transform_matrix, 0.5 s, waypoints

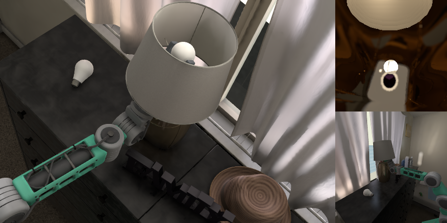R 477 -529 401, 37 -41 84, 86 50 -13, 58. Camera -161 -346 1271, 48 -15 -87, -2 -99 16
matrix: 0.368 0.855 0.365 0.477 -0.762 0.503 -0.409 -0.529 -0.533 -0.128 0.836 0.401; gripper: 0.058

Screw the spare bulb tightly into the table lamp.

matrix: 0.453 0.794 0.405 0.476 -0.714 0.595 -0.368 -0.530 -0.534 -0.123 0.837 0.402; gripper: 0.066
